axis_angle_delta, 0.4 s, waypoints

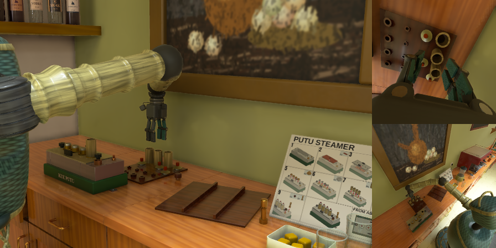R 874 151 139, -2 0 -100, 100 2 -2, 53. Base. Camera -324 -1175 536, 71 68 -19, 69 -72 1

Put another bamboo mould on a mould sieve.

position: 1.0 0.0 -3.2; rotation: -0.09 -0.99 0.06 1.1
base: 0.0 0.0 0.0
